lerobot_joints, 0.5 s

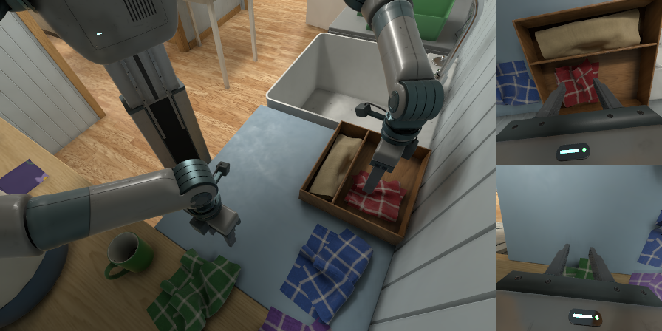R joints 70 23 -102 99 -112 74 -31, 533 -61 46, 0 0 -100, 92 39 0, 49. L joints 65 46 -82 82 73 -77 60, 651 353 79, 1 0 -100, -39 92 0, 70. Torso joints 881. Base. Camera 802 -78 669, -54 25 -81, 55 83 -11
{"right_j1.pos": 70.2, "right_j2.pos": 22.7, "right_j3.pos": -102.3, "right_j4.pos": 99.1, "right_j5.pos": -112.2, "right_j6.pos": 73.7, "right_j7.pos": -31.3, "right_grip.pos": 38, "left_j1.pos": 64.6, "left_j2.pos": 45.5, "left_j3.pos": -81.7, "left_j4.pos": 81.9, "left_j5.pos": 73.4, "left_j6.pos": -77.2, "left_j7.pos": 59.6, "left_grip.pos": 54, "t1.pos": 880.8, "forward.pos": 0.0, "left.pos": 0.0, "turn_left.pos": 0.0}

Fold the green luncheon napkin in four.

{"right_j1.pos": 70.2, "right_j2.pos": 22.7, "right_j3.pos": -102.3, "right_j4.pos": 99.0, "right_j5.pos": -112.2, "right_j6.pos": 73.7, "right_j7.pos": -31.4, "right_grip.pos": 38, "left_j1.pos": 66.7, "left_j2.pos": 47.4, "left_j3.pos": -80.5, "left_j4.pos": 90.8, "left_j5.pos": 74.0, "left_j6.pos": -82.1, "left_j7.pos": 65.8, "left_grip.pos": 54, "t1.pos": 880.7, "forward.pos": 0.0, "left.pos": 0.0, "turn_left.pos": 0.0}
